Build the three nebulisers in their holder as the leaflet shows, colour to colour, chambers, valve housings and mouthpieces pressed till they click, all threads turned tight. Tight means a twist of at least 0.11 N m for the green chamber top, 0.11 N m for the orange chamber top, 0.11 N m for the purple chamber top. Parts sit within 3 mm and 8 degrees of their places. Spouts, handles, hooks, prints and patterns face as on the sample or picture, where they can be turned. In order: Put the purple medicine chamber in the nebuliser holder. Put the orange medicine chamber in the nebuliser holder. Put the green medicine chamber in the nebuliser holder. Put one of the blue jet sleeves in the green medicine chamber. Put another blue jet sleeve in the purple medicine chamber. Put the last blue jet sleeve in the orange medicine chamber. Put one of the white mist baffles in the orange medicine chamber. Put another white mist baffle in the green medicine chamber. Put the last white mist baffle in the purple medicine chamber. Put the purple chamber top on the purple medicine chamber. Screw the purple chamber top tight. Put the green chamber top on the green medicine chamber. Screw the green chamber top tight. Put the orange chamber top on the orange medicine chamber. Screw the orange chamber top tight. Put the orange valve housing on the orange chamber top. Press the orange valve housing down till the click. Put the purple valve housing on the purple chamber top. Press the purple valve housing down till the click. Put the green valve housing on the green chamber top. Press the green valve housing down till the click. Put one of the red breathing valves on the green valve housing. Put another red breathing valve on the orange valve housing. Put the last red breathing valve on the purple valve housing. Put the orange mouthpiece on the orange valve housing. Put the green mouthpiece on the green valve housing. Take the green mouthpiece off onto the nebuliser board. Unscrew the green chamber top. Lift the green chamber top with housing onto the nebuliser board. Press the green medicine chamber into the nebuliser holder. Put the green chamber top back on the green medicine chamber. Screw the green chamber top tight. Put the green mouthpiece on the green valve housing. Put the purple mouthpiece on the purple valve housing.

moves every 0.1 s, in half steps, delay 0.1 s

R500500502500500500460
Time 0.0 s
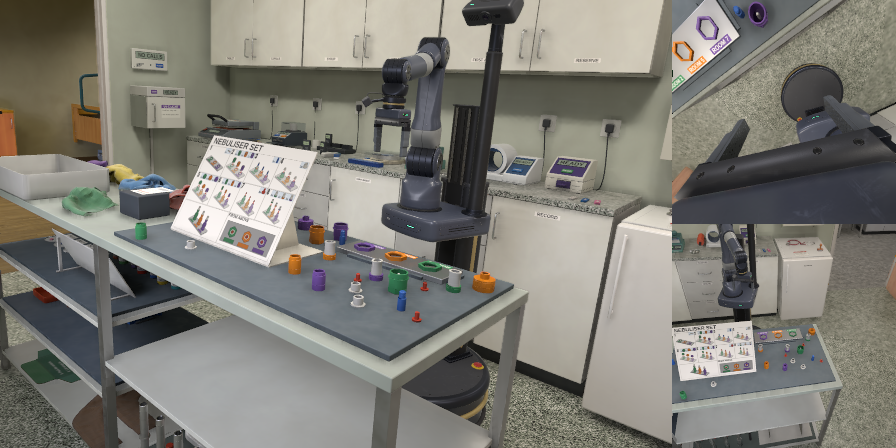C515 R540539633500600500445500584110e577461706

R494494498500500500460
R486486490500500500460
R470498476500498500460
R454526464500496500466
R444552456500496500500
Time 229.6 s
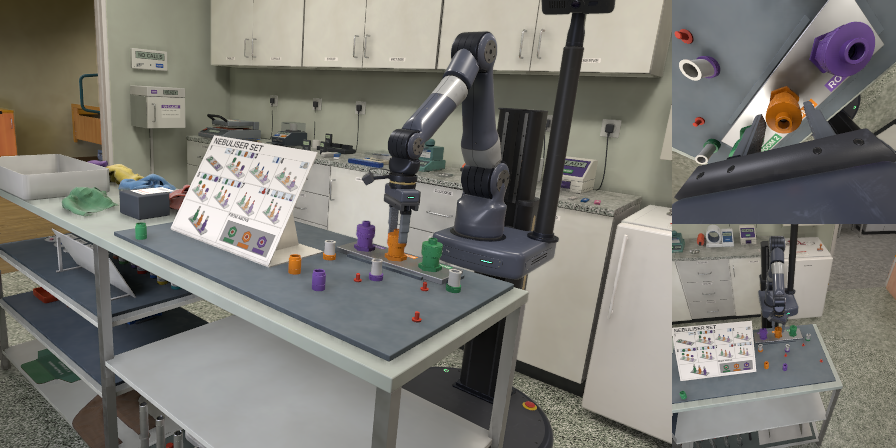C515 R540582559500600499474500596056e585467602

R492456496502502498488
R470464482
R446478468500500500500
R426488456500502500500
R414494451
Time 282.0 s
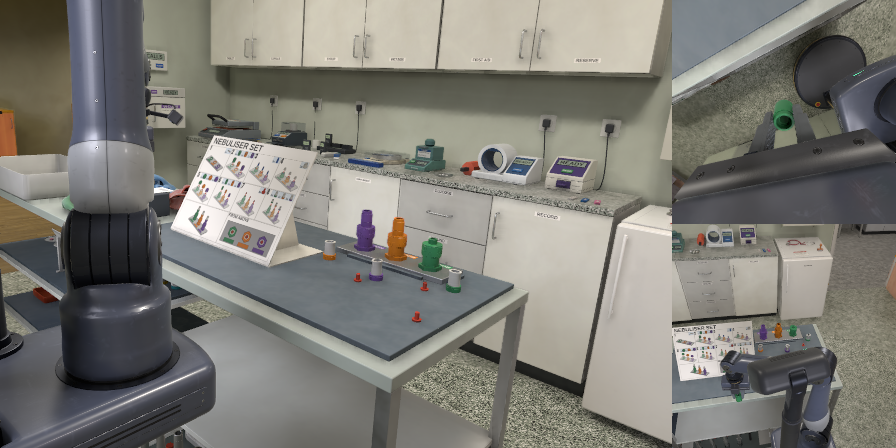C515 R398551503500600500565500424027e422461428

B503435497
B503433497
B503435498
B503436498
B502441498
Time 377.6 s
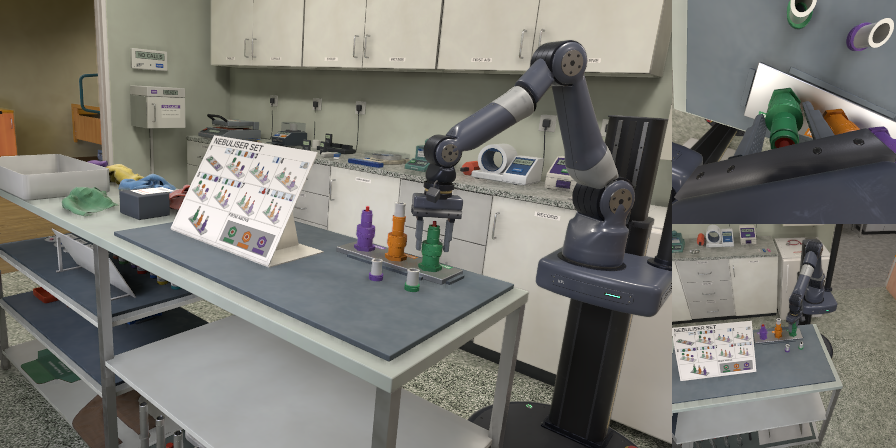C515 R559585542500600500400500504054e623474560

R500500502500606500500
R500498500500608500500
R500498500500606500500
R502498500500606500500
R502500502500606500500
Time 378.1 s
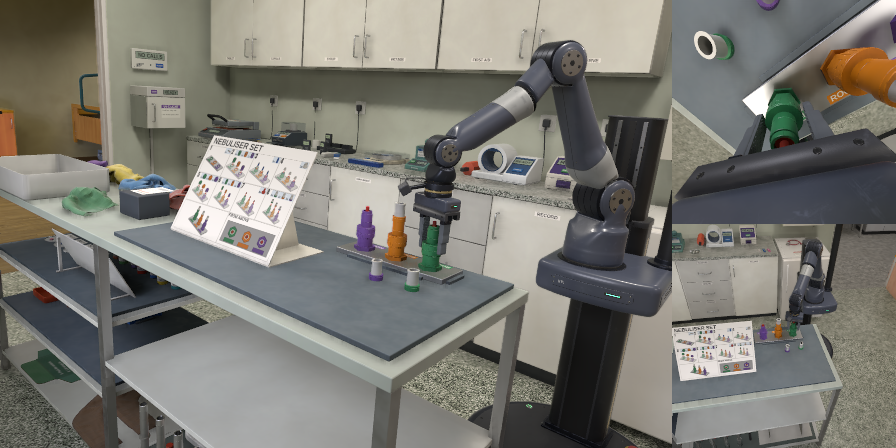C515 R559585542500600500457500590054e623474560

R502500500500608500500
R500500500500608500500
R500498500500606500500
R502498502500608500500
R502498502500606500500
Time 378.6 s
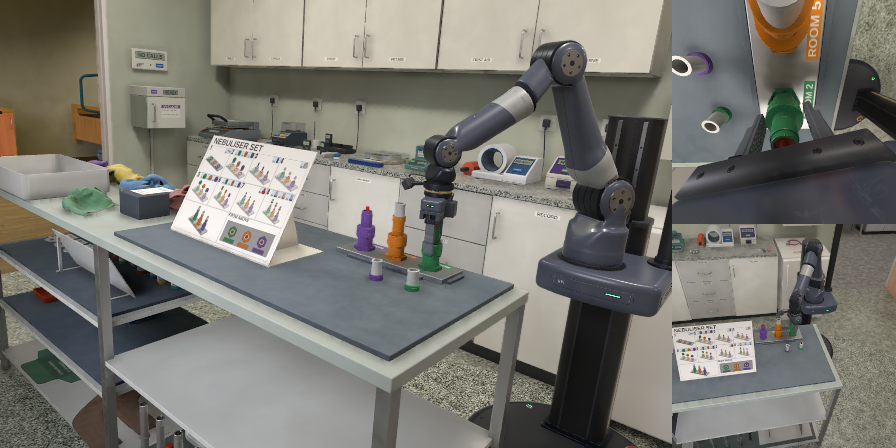C515 R559585542500600500553500585054e623474560

R500500500500606500500
R500500500500606502500
R502500500500606502500
R502498500500606500500
R500498500500606500500
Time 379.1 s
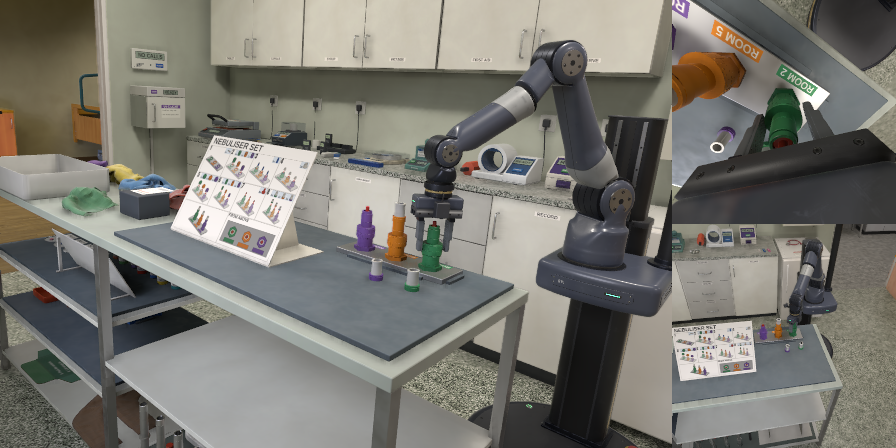C515 R559585542500600500600500501054e623474560

R500500502500606500500
R502500502500602500500
R502500500500584500500
R502498500500564500500
R500498500500536500500
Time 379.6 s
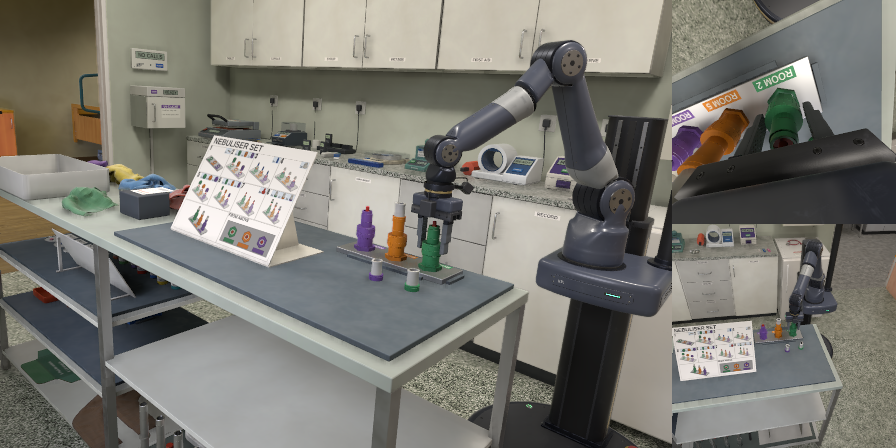C515 R559585542500600500564500423054e623474560

hold
hold
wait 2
R502500502500500500497
hold
hold
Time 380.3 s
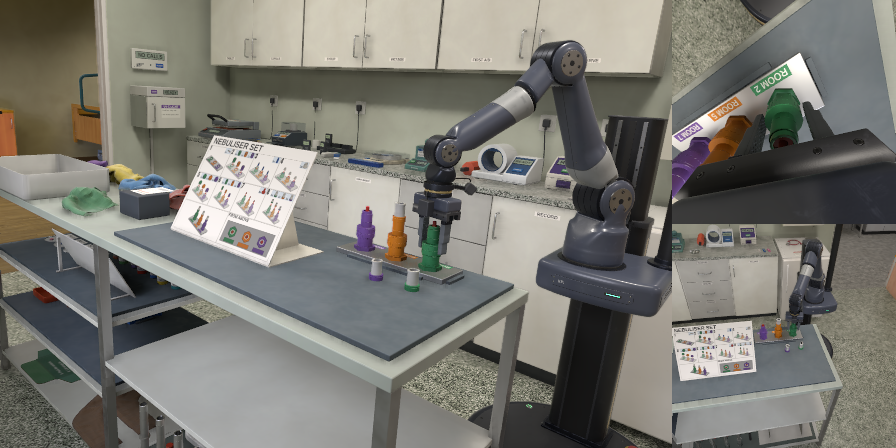C515 R559585542500600500556500417054e623474560

R502498500500500500497
hold
R502498500500500500497
hold
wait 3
R500500500500476500500
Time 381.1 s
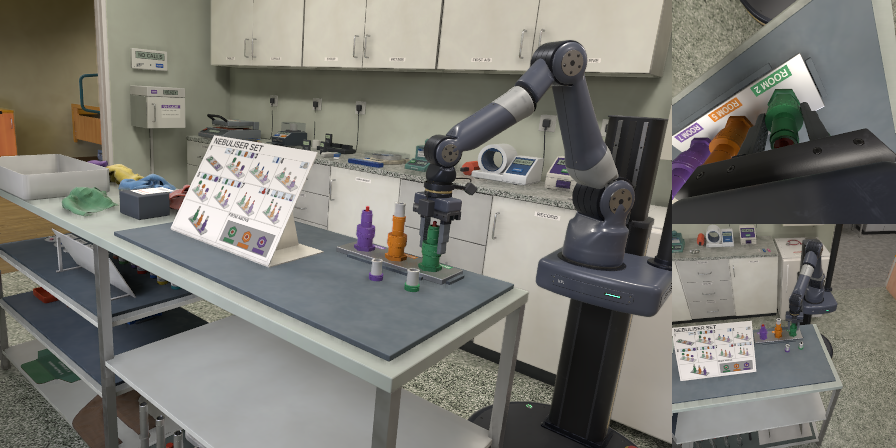C515 R559585543500600500556500417047e623474560

R500500500500448500500
R500500500500422500500
R502500500500406500500
R502500500498398500500
R500500500498396500500
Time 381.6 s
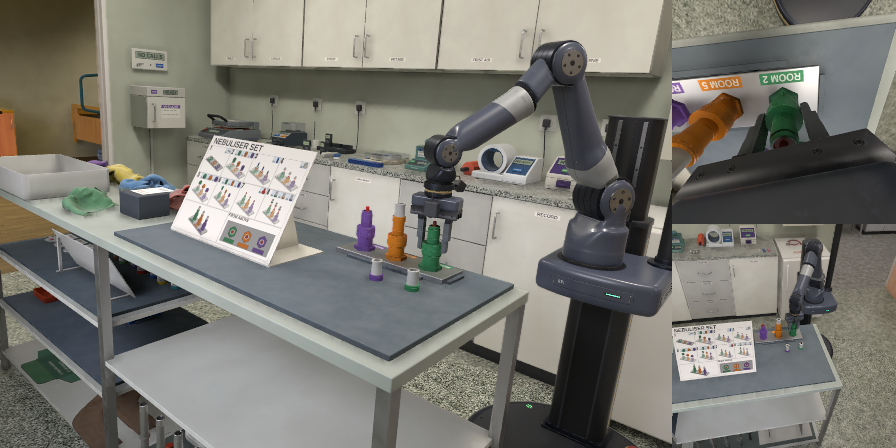C515 R559584543500600500591500458047e623474560

R502500500500394500500
R502500500500394500500
R502500500500394500500
R502500500500394498500
R502500500500394498500
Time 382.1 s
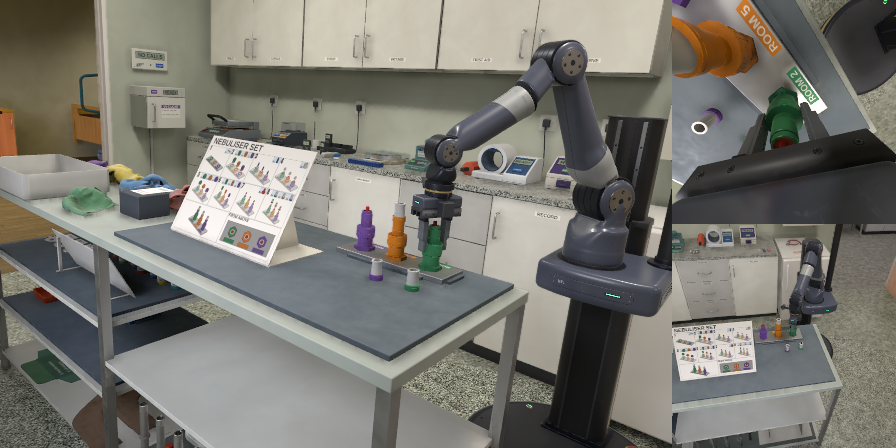C515 R559584543499600500586500552047e624474560

R502500500498394498500
R502500500498394500500
R502500500500392500500
R502500500500394500500
R502500500500394498500
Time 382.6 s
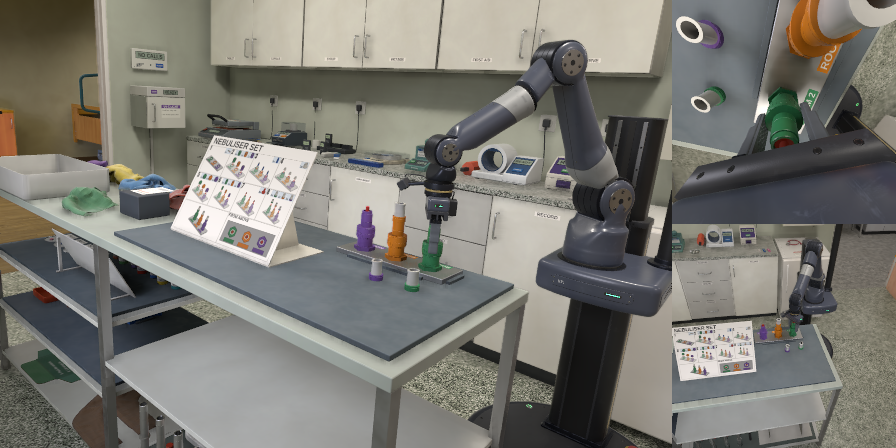C515 R559584543499600500504500600047e624474560

R502500500500394498500
R502500500500396500500
R502500500500396500500
R502500500500394500500
R502500500500394498500
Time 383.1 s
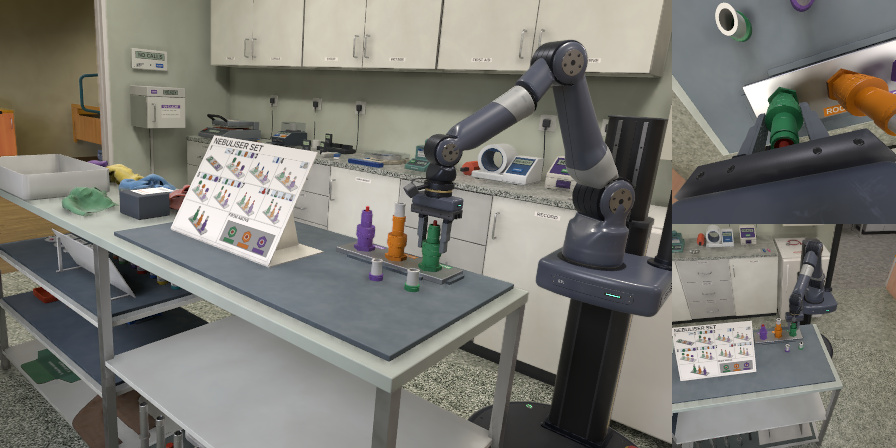C515 R559584542500600500419500558047e624474560

R502500500500396498500
R502500500498396500500
R502500502498394500500
R502500502500394500500
R502500502500394500500
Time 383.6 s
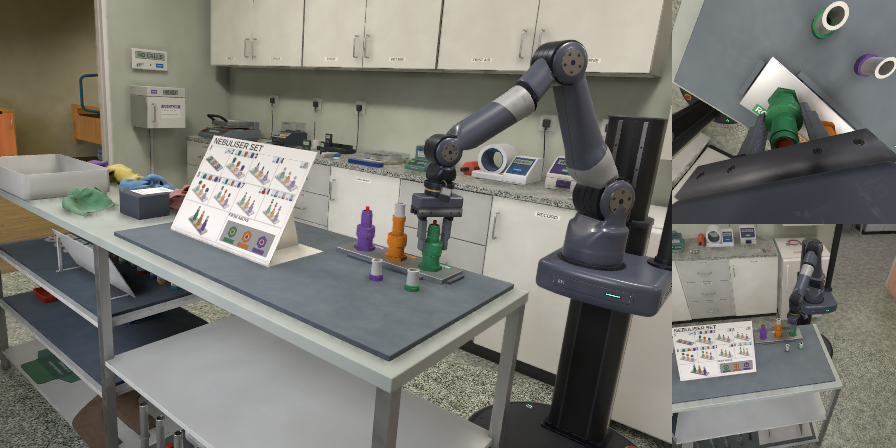C515 R559584542500600499406499465047e624474560

R500500502500396498500
R500500502500398498500
R502500500500414500500
R502500500500434502500
R500500500500462500500
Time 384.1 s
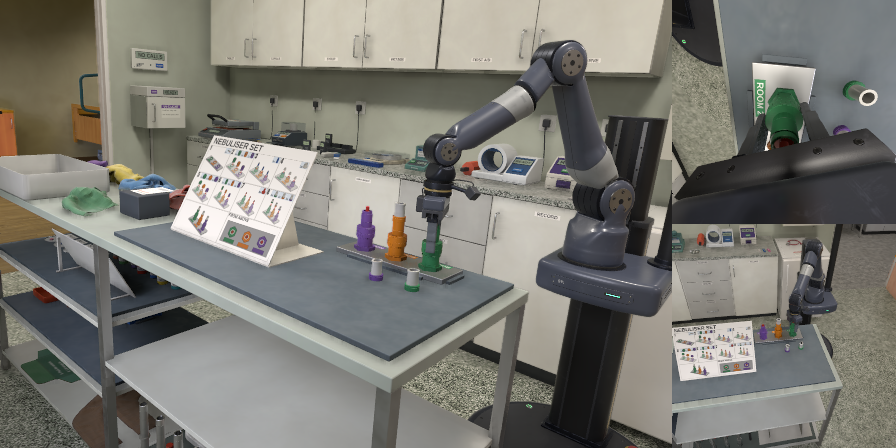C515 R559584542500600499473500404047e623474560

R500500500500482500507
R500500500500494500500
R500498502500498500500
R500498502
R500500500500504500500
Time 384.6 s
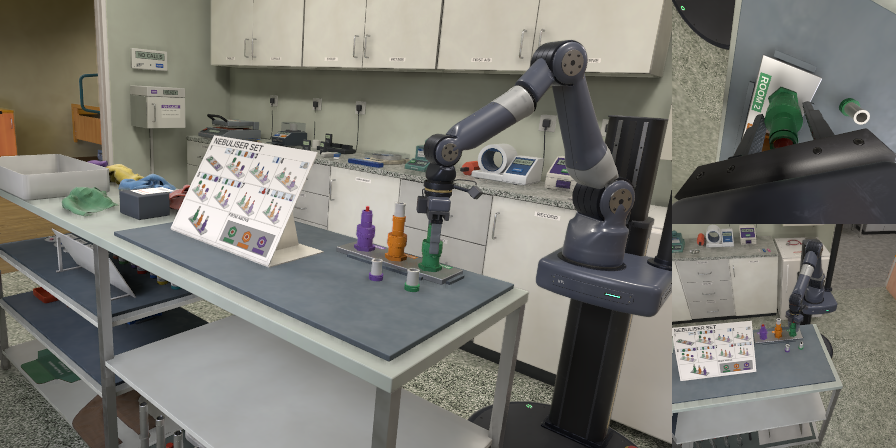C515 R559584542500600500492500400054e623474560

R502500500500524500500
R502498500500550500500
R500498500500578500500
R500498500500596500500
R502500502500604500500
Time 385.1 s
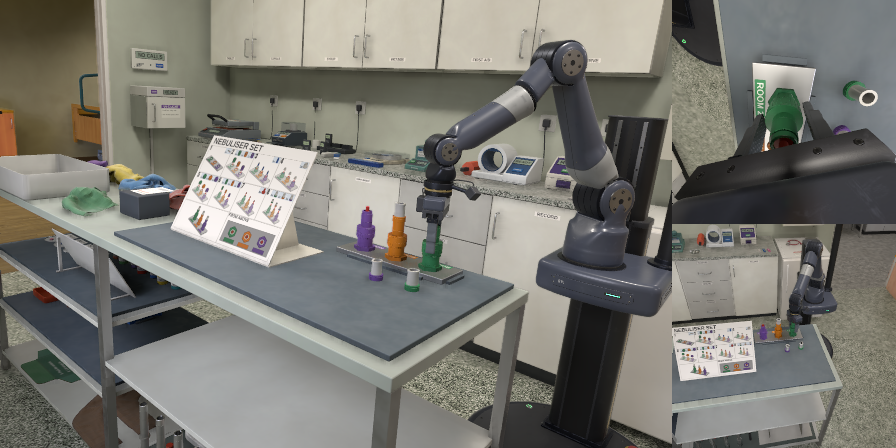C515 R559584542500600500466500406054e623474560

R502500502500604500500
R500498500502604500500
R500498500502604500500
R502500500500606500500
R502500502500608500500
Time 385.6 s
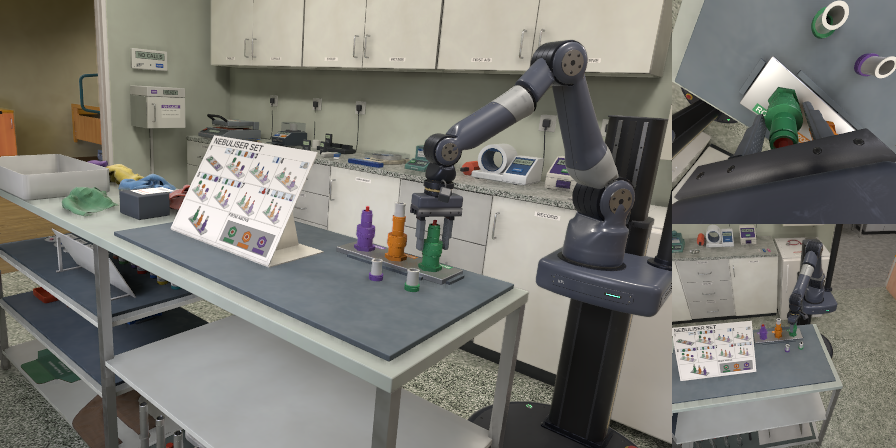C515 R559584542500600500403500474054e623474560

R500498502500606500500
R500498500500604500500
R500500500500606500500
R502500500500606500500
R502500500500608500500
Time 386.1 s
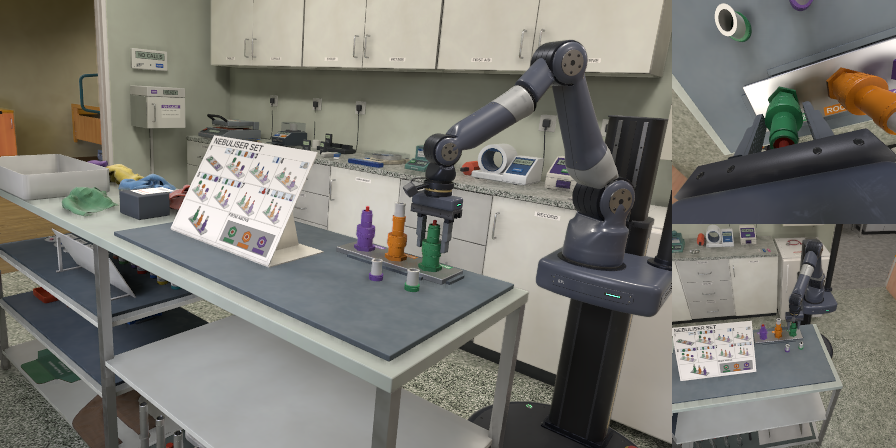C515 R559584542500600500433501574054e623474560

R502498500500606500500
R500498500500606500500
R500498502500608500500
R500500502500604500500
R502500500500606500500
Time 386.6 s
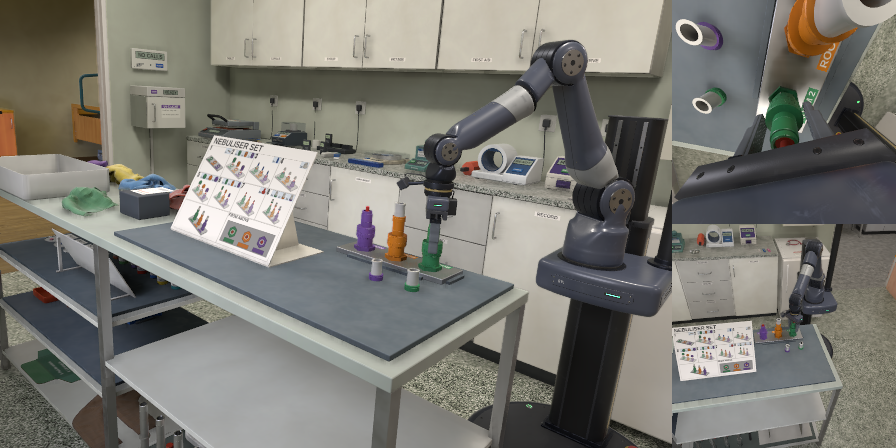C515 R559584542500600499516500599054e624474560

R502500500500606500500
R502498500500606500500
R500498502500608500500
R500498500500606500500
R500500500502604500500
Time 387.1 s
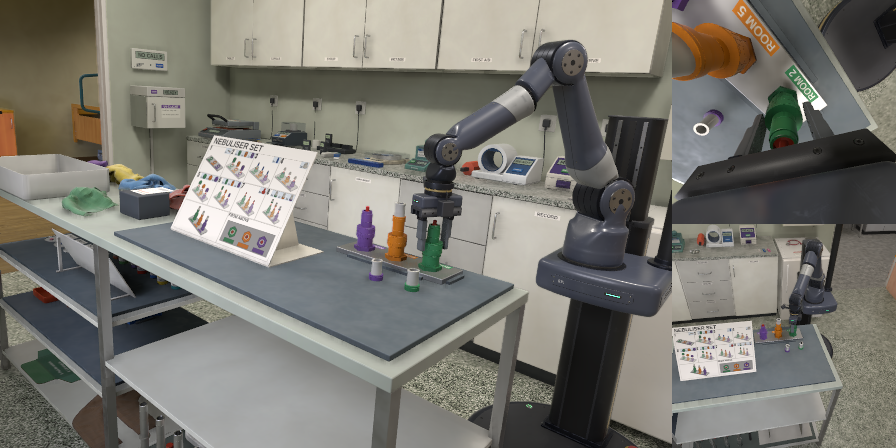C515 R559584542500600499595500530054e624474560

R502500500502604500500
R502500502500608500500
R502498502500604502500
R500498500500588500500
R500500500500566500500
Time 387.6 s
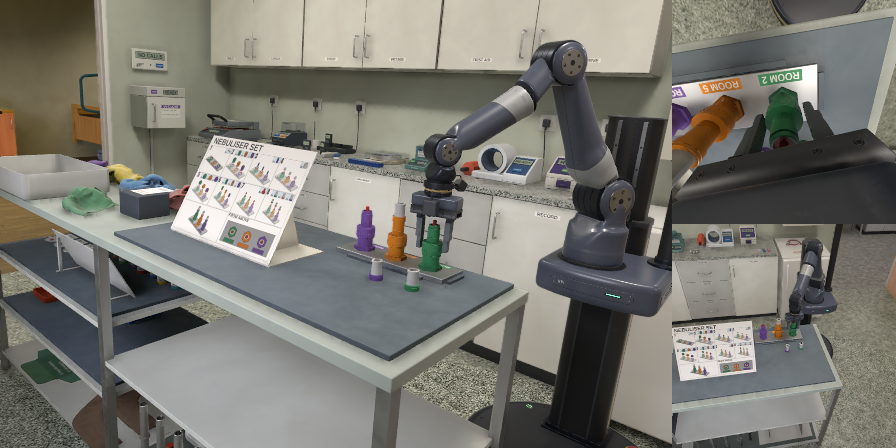C515 R559584543500600500579500438054e624474560

R500500502500536500500
hold
R502498500
hold
hold
hold
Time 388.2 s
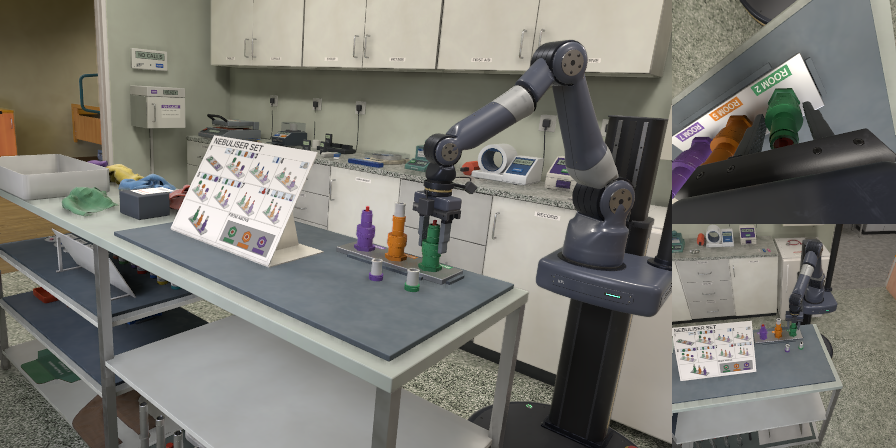C515 R559584543500600500556500417054e623474560

R500500500500500500497
hold
R502500500500500500497
hold
R500498502500500500497
hold
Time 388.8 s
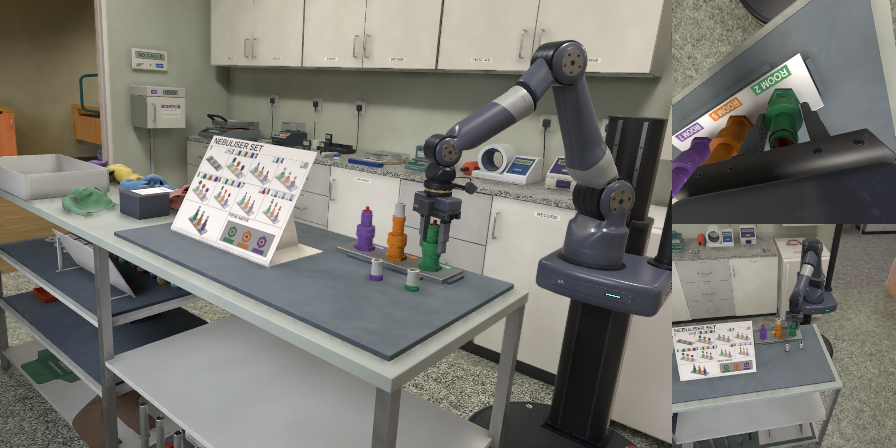C515 R559584542500600500556500417048e623474560

hold
hold
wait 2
R502500500500476502500
R502500500500450502500
R500498500500426500500
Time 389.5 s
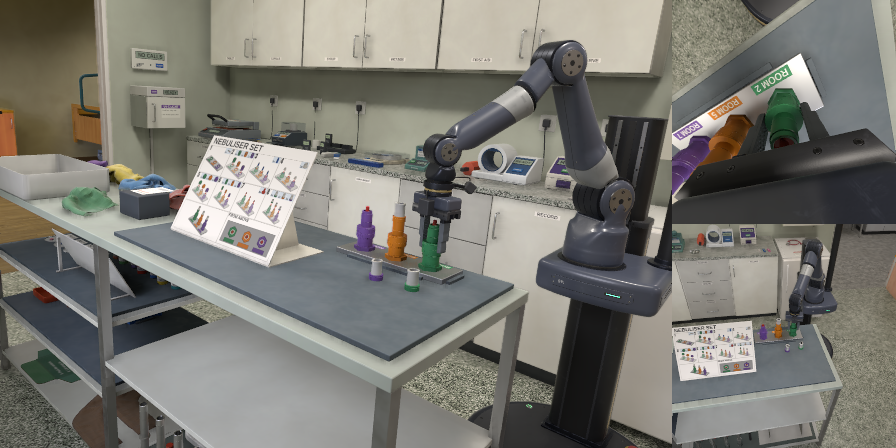C515 R559584542500600500562500421047e623474560

R500498500500408500500
R500498500500400500500
R500498500500398500500
R500498500500396500500
R500498500498402500500
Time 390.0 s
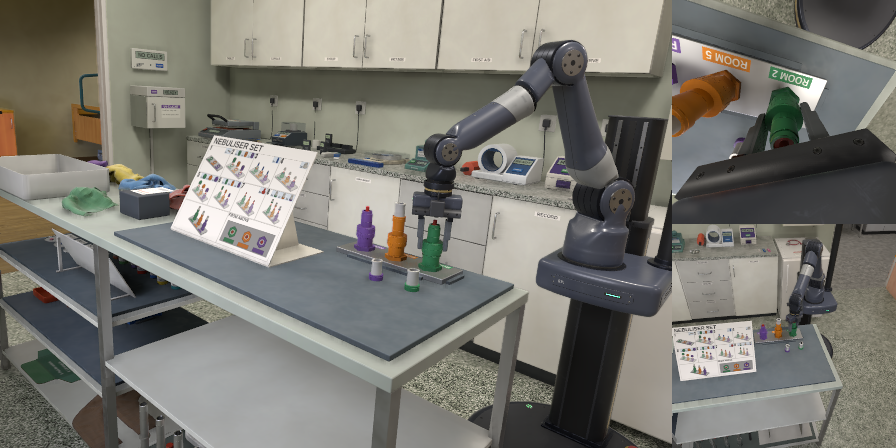C515 R559584542500600500600500493047e623474560

R500498500498416500500
R500498500500436500500
R502498500500462502500
R502500500498482502507
hold
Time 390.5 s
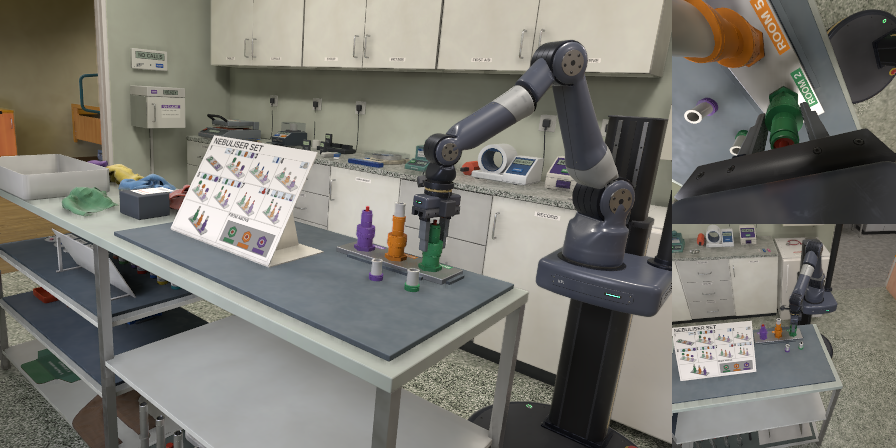C515 R559584542500600500582500557047e624474560

hold
hold
R500498502500504500500
R500498502500524500500
R502498500500548500500
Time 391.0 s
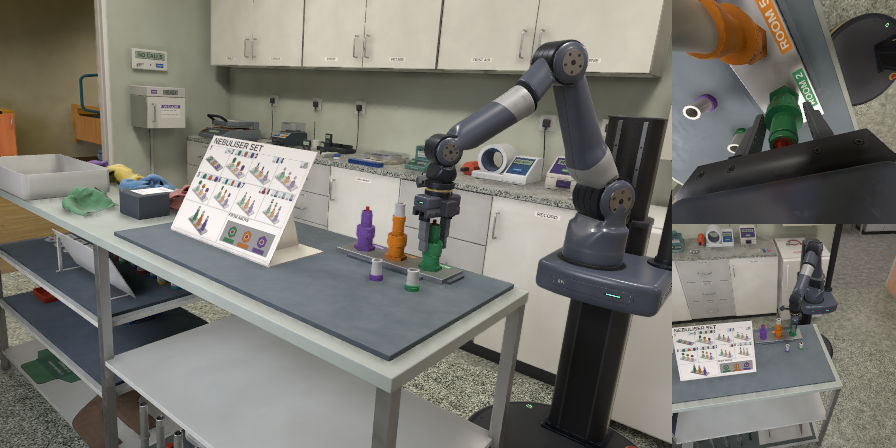C515 R559584542499600499581501558054e624474560

R502498500500574500500
R502498500500594500500
R500500502500602500500
R500500500500606500500
R500500500500606500500
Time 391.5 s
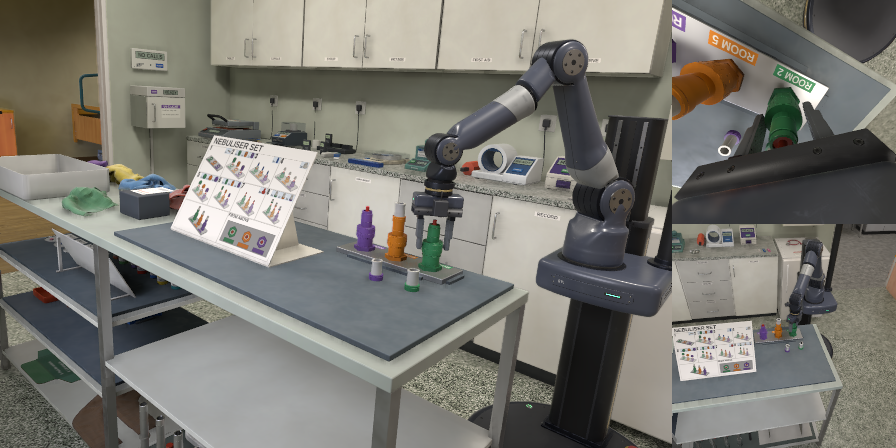C515 R559584542500600500600500491054e624474560

R502498500500602500500
R502498502500584500500
R502500502500562500500
R500500500500536500500
hold
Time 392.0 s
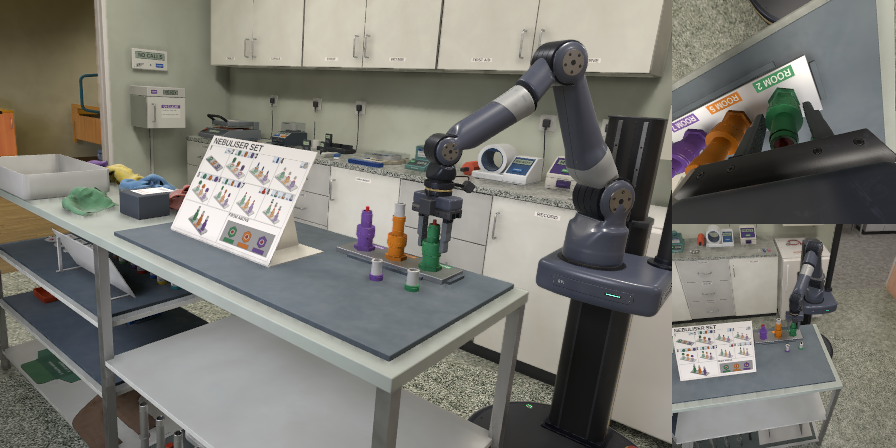C515 R559584543500600500565500424054e624474560

hold
hold
R502498502500498500497
hold
R500500500500500500497
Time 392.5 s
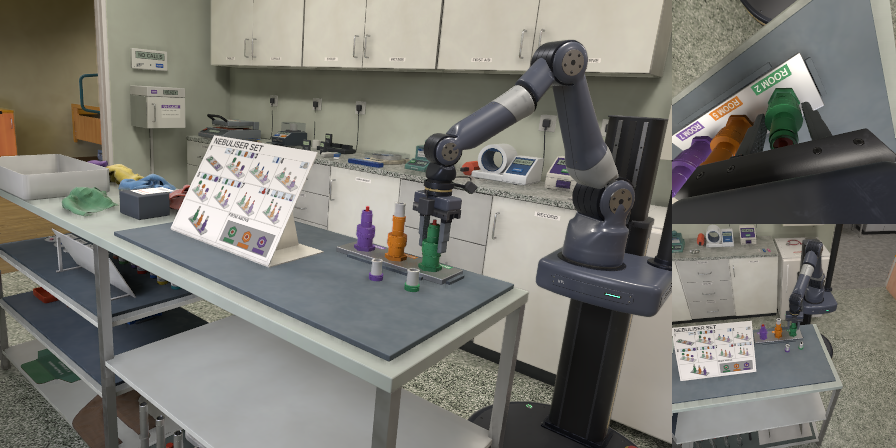C515 R559584543500600500556500417051e624474560

R500500500
R502500500500500500497
R502498502
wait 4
R502500500500478500500
R502500500500452500500
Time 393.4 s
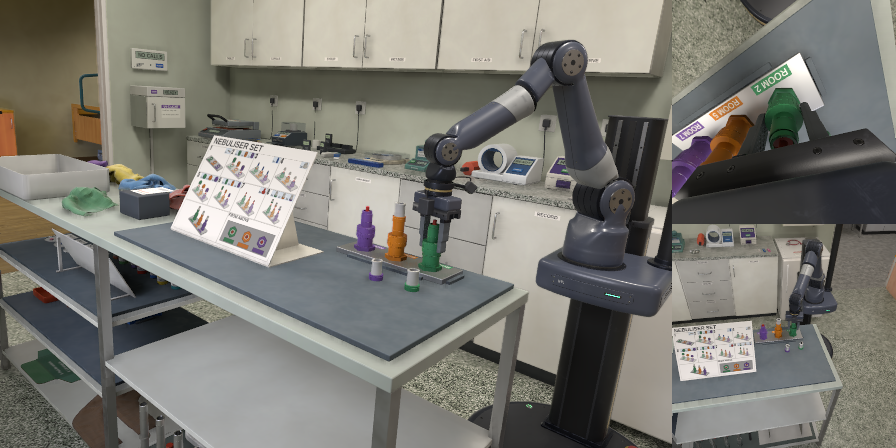C515 R559584542500600500556500417047e624474560

R502498500500426500500
R502498500500410500500
R502498500500402500500
R500498500500398500500
R500498500500400500500
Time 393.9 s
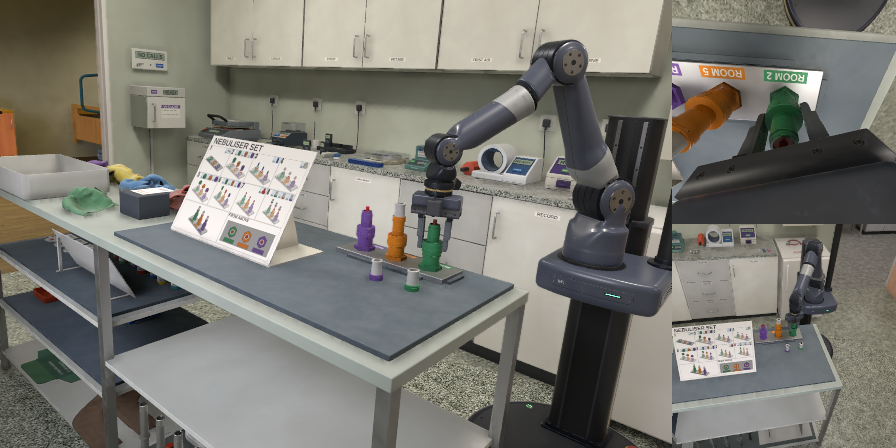C515 R559584542500600500596500473047e624474560

R500498500500400500500
R500498500500398500500
R500498500500398500500
R500498500500400500500
R502498500500400500500
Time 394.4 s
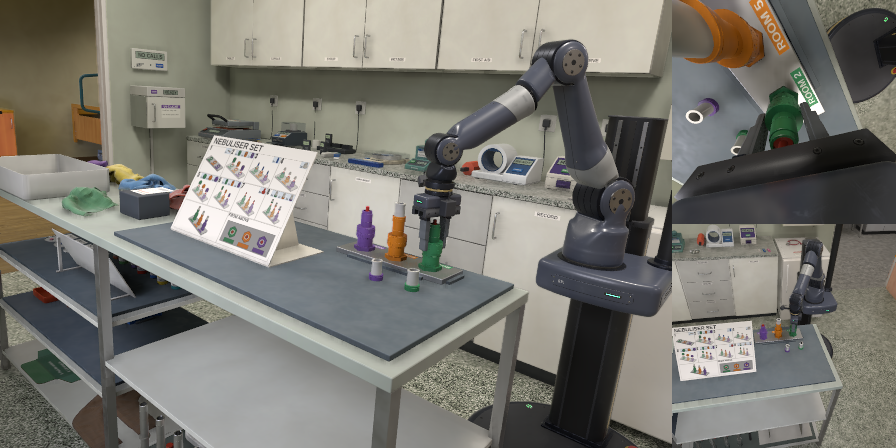C515 R559584542500600500578500562047e624474560

R502498500498398500500
R500498500498400498500
R500498500500400498500
R502500502500400500500
R502500502500400500500
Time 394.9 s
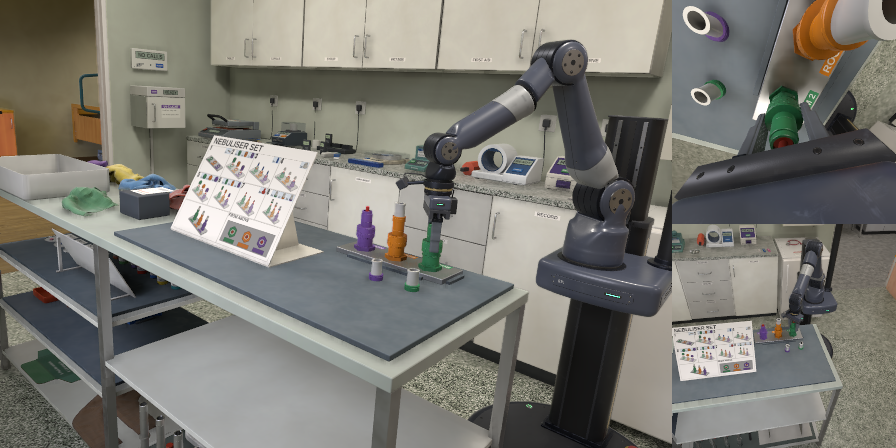C515 R559583542500600500496500600047e624474560

R500498500500400500500
R500498500500398500500
R502498500500398500500
R502498502500398500500
R500498500498398500500
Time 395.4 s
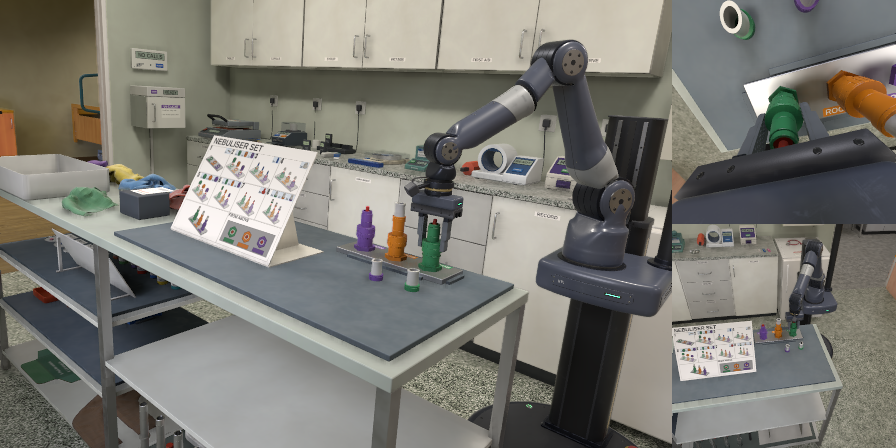C515 R559583542500600500417500556047e624474560

R500498500498398500500
R502498502500404500500
R502498502500418500500
R500498500500438500500
R500498500500462500500
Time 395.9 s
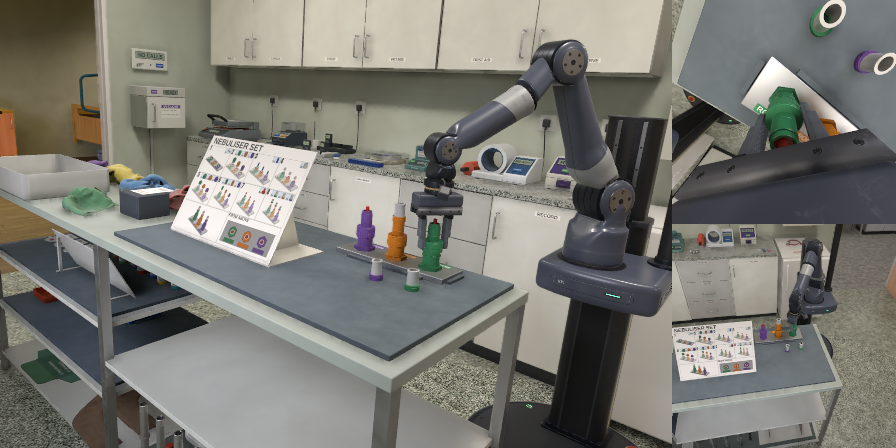C515 R559583543501600500404500471047e624474560

R502498500500482500500
R502496500
R500494500
R500492500
R502492502
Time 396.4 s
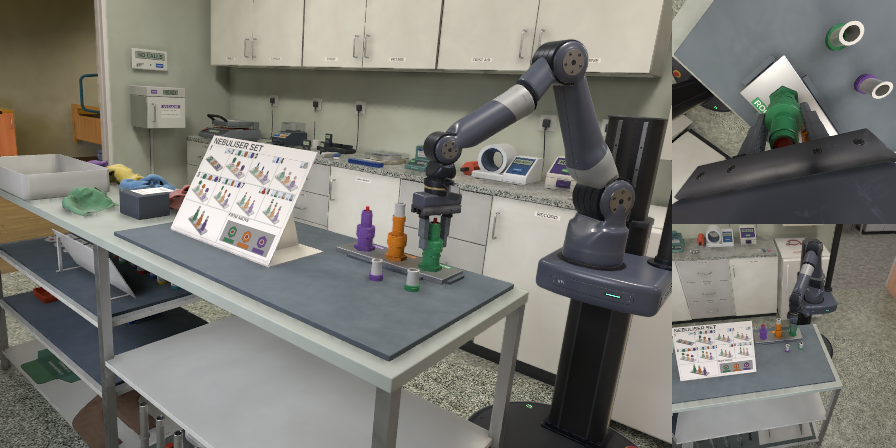C515 R559583542501600500411500453047e624474560

hold
hold
hold
R500490500500500500494
R500480500
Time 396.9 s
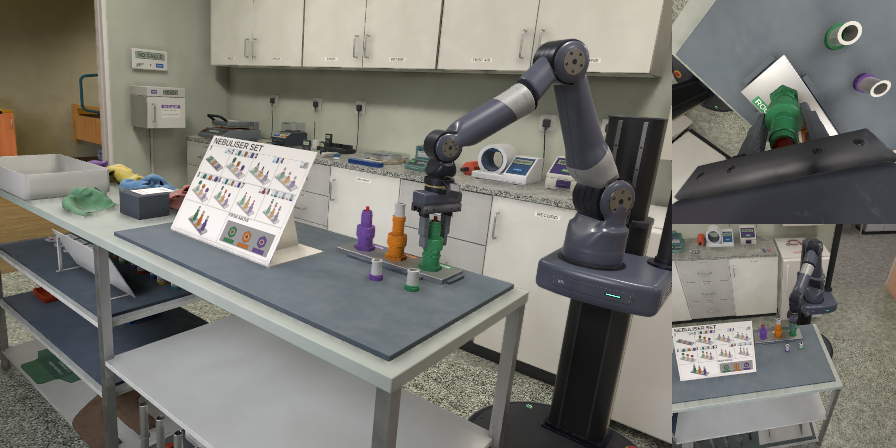C515 R559582543501600500411501454047e624474560

R500478500
R502480500
hold
hold
R500498502
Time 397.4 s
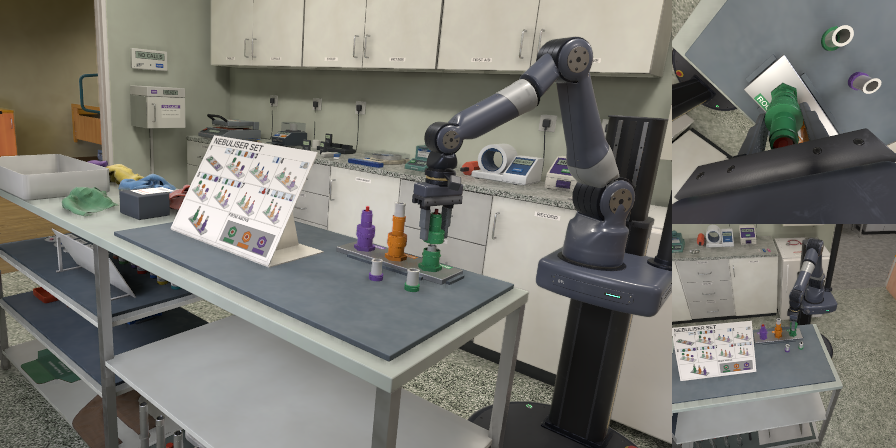C515 R559577542501600500411500454047e627472561

hold
hold
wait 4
R510486494
R520476482
R542484464
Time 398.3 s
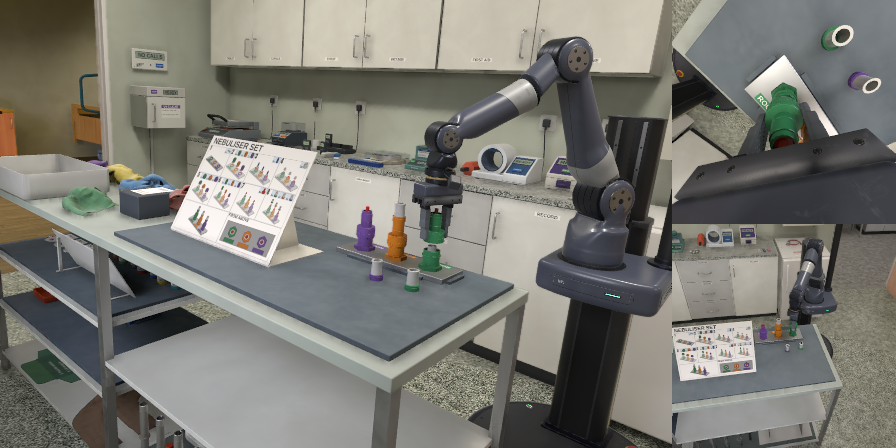C515 R559576542501600500411500454047e627472561

R562502448
R574520436
R574536436
R570552440
R558560450
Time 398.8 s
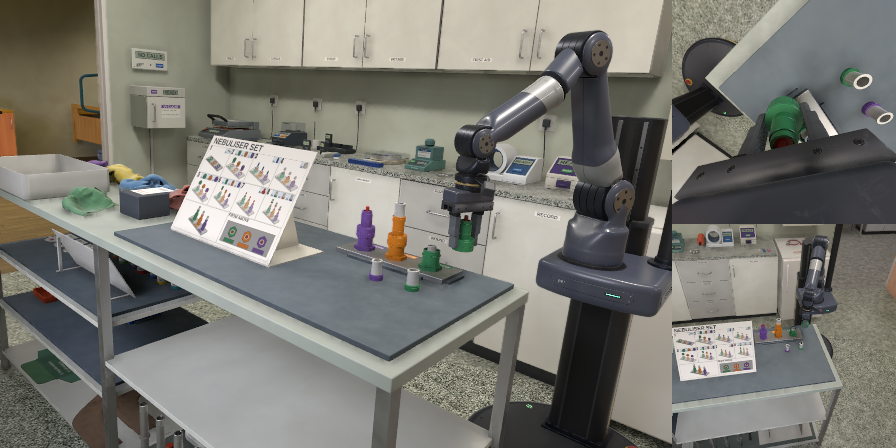C515 R575579528500600500411500454047e636469556

R538562468
R518556486
R504542498
R502532500
R500522500
